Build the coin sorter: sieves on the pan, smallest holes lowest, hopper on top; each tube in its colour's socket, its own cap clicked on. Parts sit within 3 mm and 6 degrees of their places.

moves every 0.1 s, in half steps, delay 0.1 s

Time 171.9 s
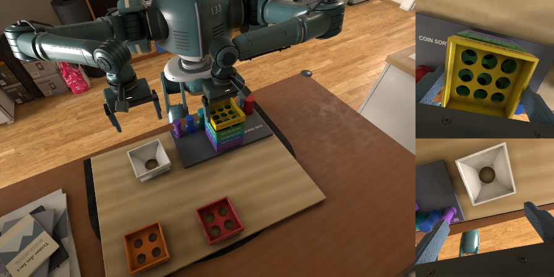C551 R441625367500600501408500461109e374576398 L505635381501600499409500459100e573577411

L502514500
L500514500
L500512500
L500508500
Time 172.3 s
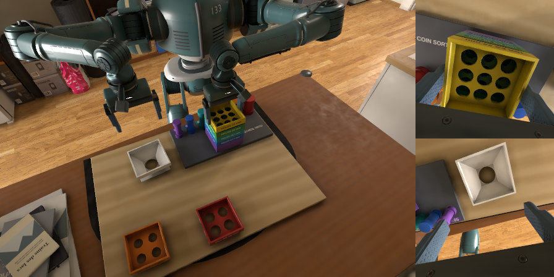C551 R441625367500600501408500461109e374576398 L505638381501600499409501459100e573578411

hold
hold
R502510476496500499500e505496497 L500502500500500500510
R505522450492500497500e510502490 L500498500
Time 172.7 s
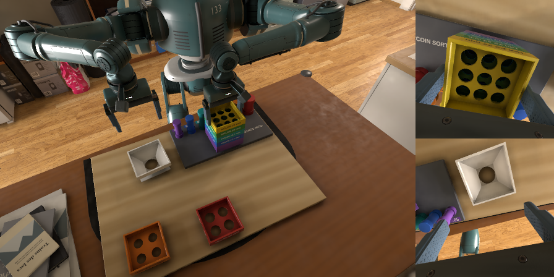C551 R442626366500600500408500461109e374576398 L505638381501600499409500459103e573578411

R507532426489500496500e515510482 L500474498
R508538410485500493500e518516479 L504446499
R509540404483500493500e522514478 L526428505
R509542402483502493500 L553428510
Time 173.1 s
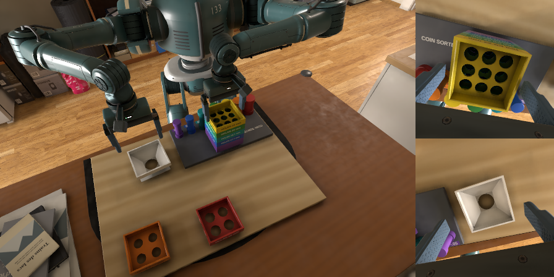C551 R443633348504599491408501461109e378578394 L507629381501600499409500459110e575574413

R510542400483502493500 L583450515
R510540400483500493500 L600478518
R510540400483500493500 L608496521e578508565
R510540400483500493500 L610500522e576510573
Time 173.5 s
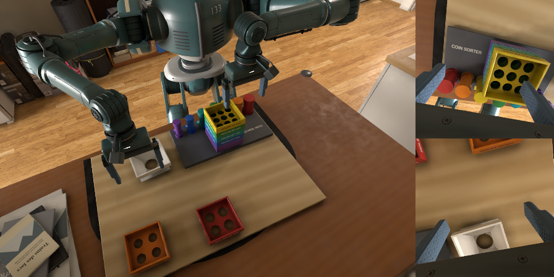C551 R445642328509598480408501461109e384583388 L526623385501600499409500459110e590573424

R510540398481500493500 L610502520
R510540400481502493500 L610502520
R510542400483502493500 L612500520
R508542408483500495500 L610500520
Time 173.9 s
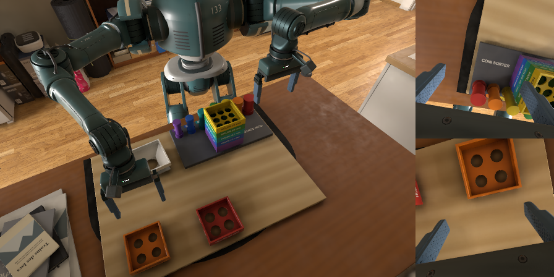C551 R447650307514594469407501462109e393589383 L549623390500600499409500459110e603578440

R507540424487500496500 L610502520
R506532444489500496500 L606504521e533516575
R503518470 L588508518
R502506490 L563512511
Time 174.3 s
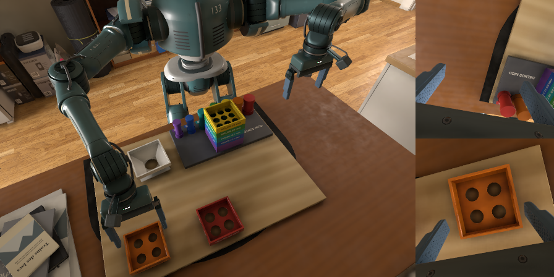C551 R448657296516591462408500462109e401595379 L570624394500600499409500459110e611582456

L533510506
L512504502
hold
R498500500
hold
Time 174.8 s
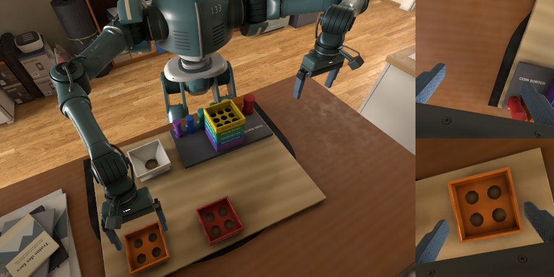C551 R448657295516591462408500462109e401595379 L575625395501600499409500459110e612583458

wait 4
R498508500
R498516500
R500528500
R502532500
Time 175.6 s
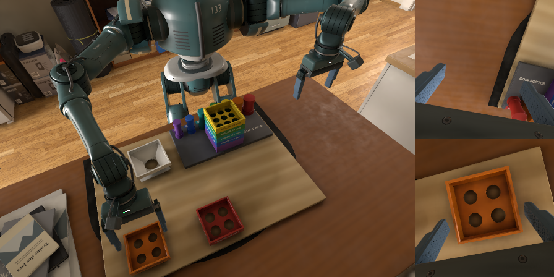C551 R448659295516591462407500462109e401596379 L575625395501600499409500459110e612583458

R502528500
R500518500
R500510500
R500504500
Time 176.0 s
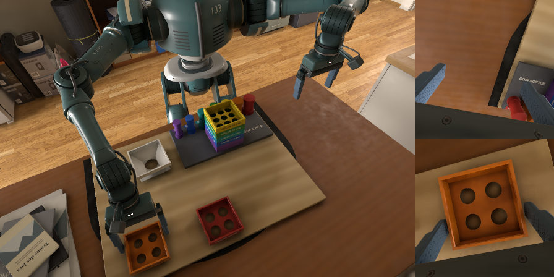C551 R448664295516591462407500462109e401598379 L575625395501600499409500459110e612583458

hold
hold
R500500500500500500460
R500500500500500500460
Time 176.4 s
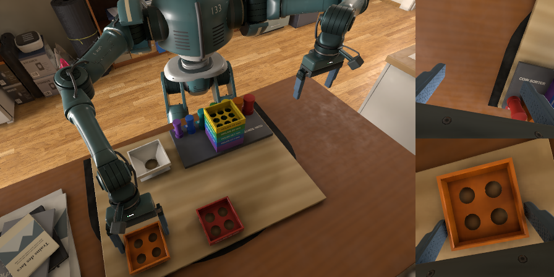C551 R448664295516591462407500462104e402598379 L575625395501600499409500459110e612583458

R500500500500500500460
R500500500500500500490
R504492509500500500490
R514476523500500498490e483476505
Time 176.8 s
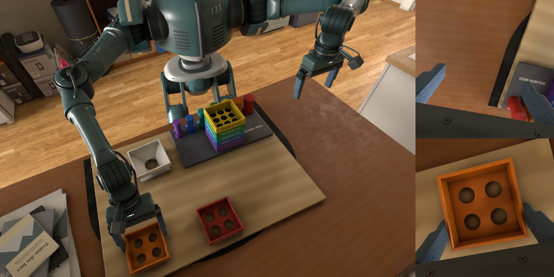C551 R448664296516591462407500462099e401598379 L575625395501600499409500459110e612583458

R527460543
R539452566500500500500
R547454579
R548454582
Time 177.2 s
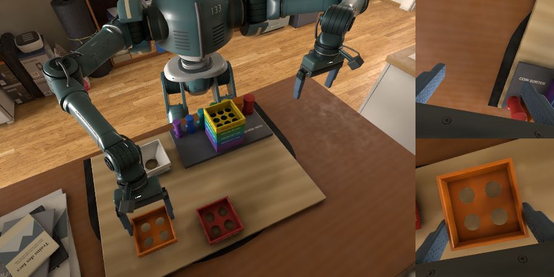C551 R455655308516591461407500462099e395590382 L575625395501600499409500459110e612583458

R550454582
R552452584
R552452586
R550454584
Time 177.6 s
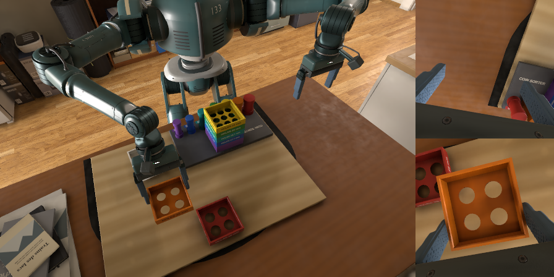C551 R466646325516591461407500462099e393584383 L575625395501600499409500459110e612583458

R550454584e510466502
R550454582e516462501
R550454582
R552454584
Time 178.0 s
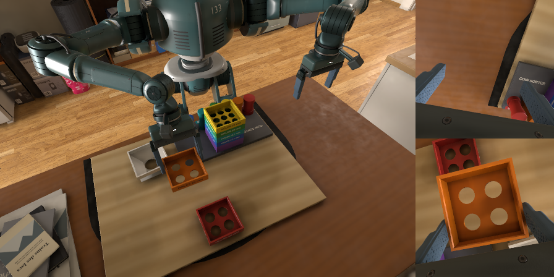C551 R476636342516591461407500462099e396577384 L575625395501600499409500459110e612583458

R552452586500498500500
R552454584
R550454584
R550454582
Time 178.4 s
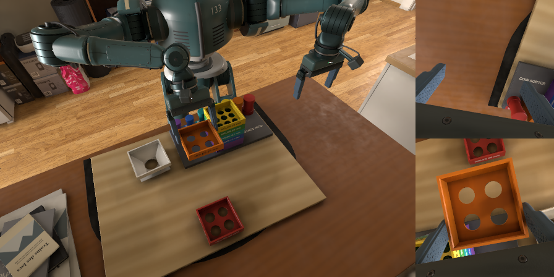C551 R486626360516591461408500462099e403569383 L575625395501600499409500459110e612583458

R550454584e552454503
R552460586e558454506
R552478586e562462505
R548510582502498500500
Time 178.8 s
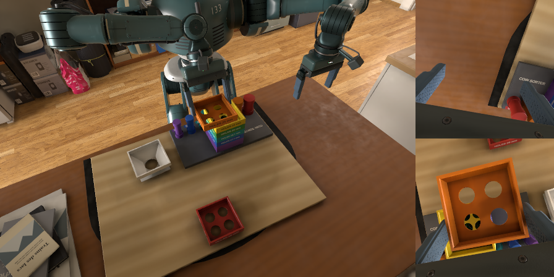C551 R497619378516591461408499462099e415561384 L575625395501600499409501459110e612583458

R538538562
R520554534
R506544511
R501522504
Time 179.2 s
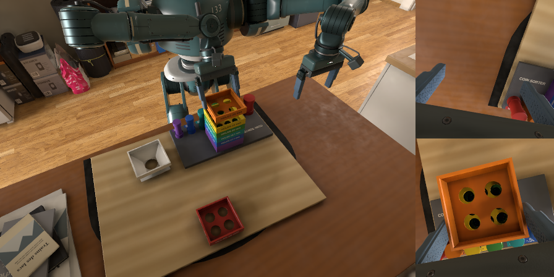C551 R502627386516591462408499461099e424562382 L575625395501600499409500459110e612583458

R502506502
hold
hold
R498504498
R498510498
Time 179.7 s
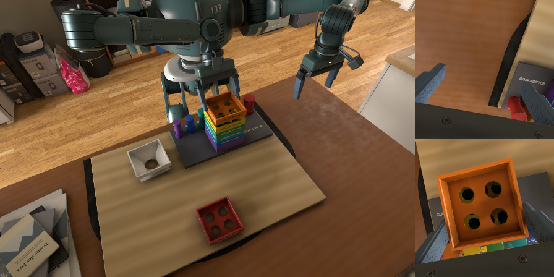C551 R502628386516591462408500461099e424563382 L575625395501600499409500459110e612583458

R498514500
R500514500
R500512500
R500508500
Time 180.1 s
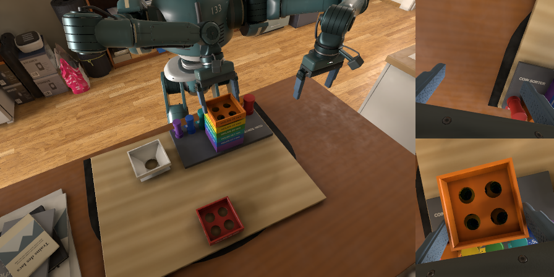C551 R502631386516591462408500461099e425564381 L575625395501600499409500459110e612583458

hold
hold
hold
R500502500500500500511
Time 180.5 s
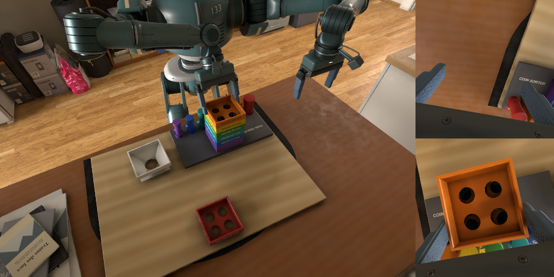C551 R502632386516591461408499461099e425564381 L575625395501600499409500459110e612583458

hold
hold
hold
R500494498
R500472498
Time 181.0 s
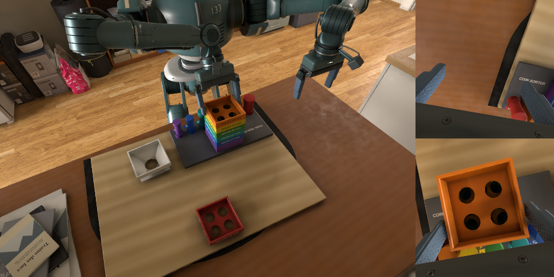C551 R502632386516591461408499461110e425564381 L575625395501600499409500459110e612583458

R499448492
R497432469502500500500
R498434443504500501500
R496466418506500501500
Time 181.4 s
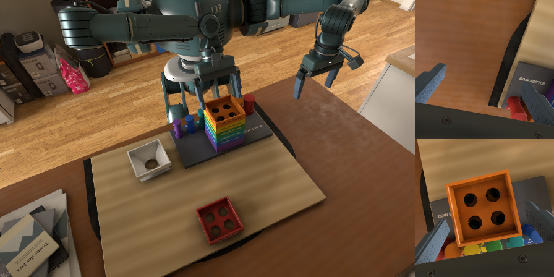C551 R501621382516591462408499461110e421561383 L575625395501600499409500459110e612583458

R495504404506500503500e481522491
R494532397506500503500e490532486
R496542400504500503500e497536485
R496546400504500503500e503542484
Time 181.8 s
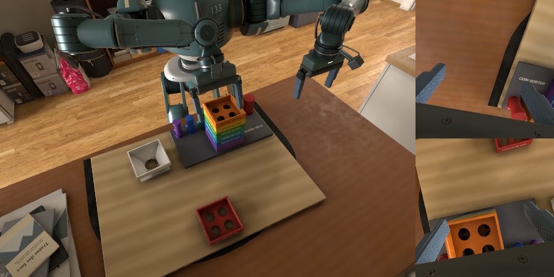C551 R501622363514593467408500461110e418567381 L575625395501600499409500459110e612583458

R495544402506500501500e511540486
R495546402506500501500 L500500500
R493546401504500503500
R495546404504500503500
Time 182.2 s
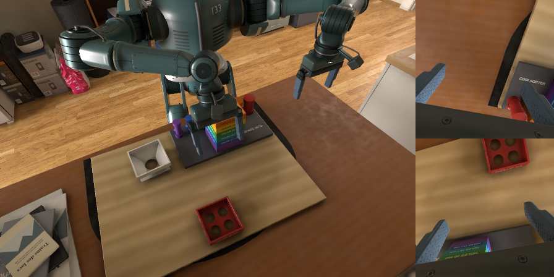C551 R500632342513595471408500461110e421576378 L575625395501600499409500459110e612583458

R497544402504500503500
R497548402506500501500
R497550406504500501500
R497560412504500503500
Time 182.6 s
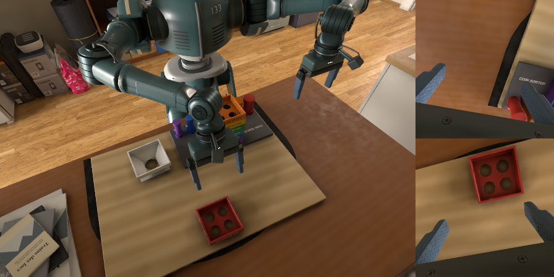C551 R498641322511596475408501461110e431585376 L575625395501600499409500459110e612583458

R500568423504500503500
R499566449
R501556472
R502534488
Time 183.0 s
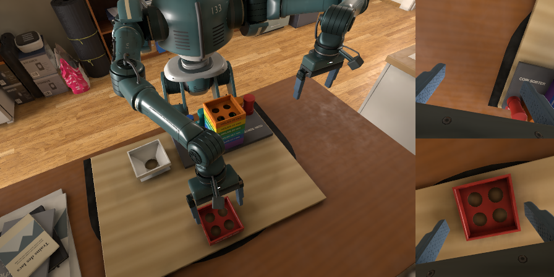C551 R498655308510597478408501460110e444596377 L575625395501600499409500459110e612583458

hold
hold
hold
R500500500
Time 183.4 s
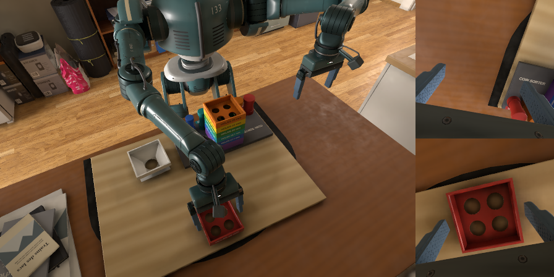C551 R498657307511597477408501460110e445597378 L575625395501600499409500459110e612583458

hold
R500504500
R500510502
R500522502
R500530500
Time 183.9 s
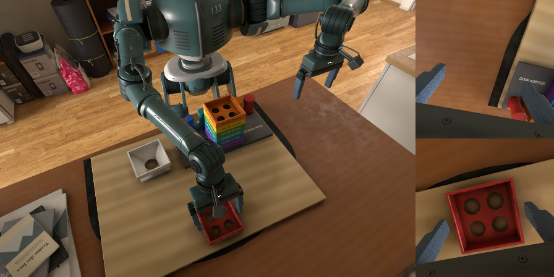C551 R498660308511597477408501461110e445598378 L575625395501600499409500459110e612583458

R500532500
R502524500
R500514500
hold
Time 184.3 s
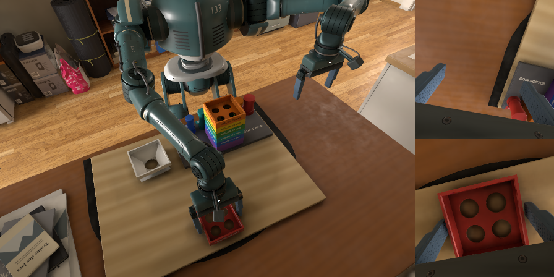C551 R498665308511597477408501460110e446600378 L575625395501600499409500459110e612583458

hold
hold
R500500500500500500460
R500500500500500500460
R500500500500500500460
